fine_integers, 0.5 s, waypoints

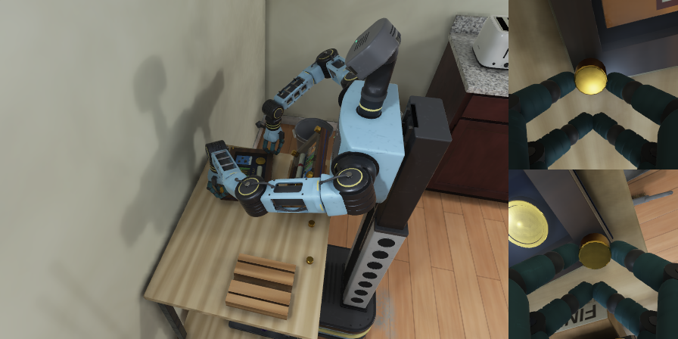R 364 -273 58, -5 2 -100, -40 -92 0, 20, tips 17 -17 130, 19 19 131, -19 5 128, -19 -6 128. L 525 13 59, 0 5 -100, -99 14 0, 20, tips 19 16 129, 19 -20 130, -19 -6 128, -19 6 128. Base. Camera 180 797 1089, 17 -66 -73, -97 -23 -2
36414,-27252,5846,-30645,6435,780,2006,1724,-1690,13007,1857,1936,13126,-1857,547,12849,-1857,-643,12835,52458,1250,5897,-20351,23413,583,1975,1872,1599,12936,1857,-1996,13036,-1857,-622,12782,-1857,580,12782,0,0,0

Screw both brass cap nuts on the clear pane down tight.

36411,-27229,5873,-30607,6574,773,3951,1822,-2673,13119,1857,2772,13116,-1857,2611,13081,-1857,-2589,13066,52373,1176,5929,-20301,23470,575,3949,1868,2691,13035,1857,-2842,13052,-1857,-2561,13042,-1857,2486,12987,-4,-1,-1
